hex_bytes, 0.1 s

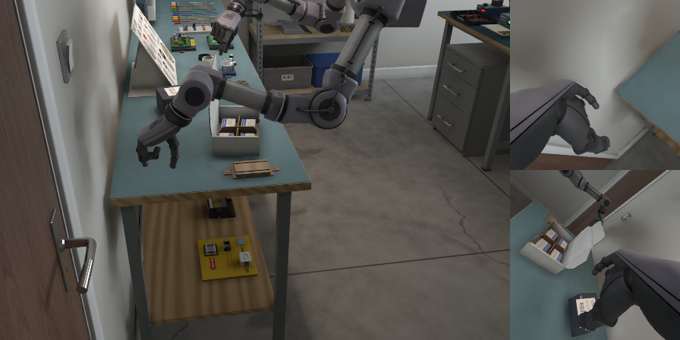R -113 560 1796, -34 93 -16, -23 -25 -94, 51, tips 15 2 124, 25 91 126, 5 44 74, -11 40 66, -27 38 59. L -234 625 1097, 0 100 0, 100 0 -1, 35, tips 15 -12 124, 24 -81 125, 5 -44 74, -11 -40 66, -27 -38 60. Base. Camera 771, 0 51 86, 100 0 0

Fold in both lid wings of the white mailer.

80A84B8117A380E7A58337FF8278008027DA8008008008008008008008008008008708177E184781C8D5A4A800800800800800800800800800800800800800800800800800800
